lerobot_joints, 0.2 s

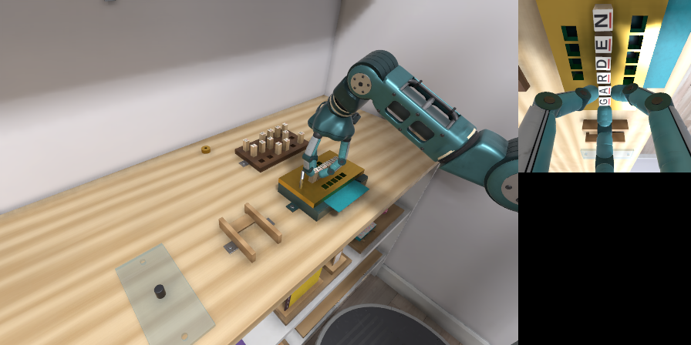R joints -14 -2 116 -13 -82 -139, 409 86 881, -2 22 -98, -90 42 11, 17, tips 0 -17 153, 15 8 153, -14 8 152. Torso joints 744. Base. Camera 95 487 1261, 62 -47 -63, -58 -81 2
{"j1.pos": -13.5, "j2.pos": -1.8, "j3.pos": 116.5, "j4.pos": -13.3, "j5.pos": -82.0, "j6.pos": -139.2, "grip.pos": 11, "thumb_x.pos": 0.0, "thumb_y.pos": -16.7, "thumb_z.pos": 152.7, "index_x.pos": 14.6, "index_y.pos": 8.5, "index_z.pos": 153.1, "middle_x.pos": -14.5, "middle_y.pos": 8.3, "middle_z.pos": 152.0, "t1.pos": 744.0, "forward.pos": 0.0, "left.pos": 0.0, "turn_left.pos": 0.0}

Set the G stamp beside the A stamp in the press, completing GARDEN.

{"j1.pos": -13.5, "j2.pos": -1.2, "j3.pos": 118.3, "j4.pos": -13.3, "j5.pos": -84.3, "j6.pos": -139.7, "grip.pos": 15, "thumb_x.pos": 0.0, "thumb_y.pos": -19.7, "thumb_z.pos": 151.7, "index_x.pos": 16.6, "index_y.pos": 9.4, "index_z.pos": 152.1, "middle_x.pos": -17.0, "middle_y.pos": 10.1, "middle_z.pos": 152.1, "t1.pos": 744.0, "forward.pos": 0.0, "left.pos": 0.0, "turn_left.pos": 0.0}
